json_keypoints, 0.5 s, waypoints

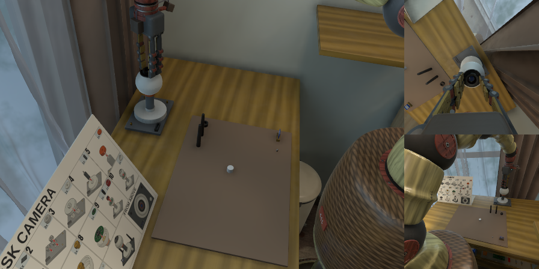R 699 -398 202, 1 0 -100, 77 -64 1, 41. Camera 541 537 829, -2 -72 -69, -100 -4 6
{"arm": {"points": [697.8, -398.0, 322.1, 674.9, -379.0, 201.9, 722.3, -418.0, 202.3]}}

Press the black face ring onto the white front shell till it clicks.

{"arm": {"points": [698.0, -398.2, 333.4, 673.8, -378.1, 213.3, 722.8, -418.9, 213.5]}}
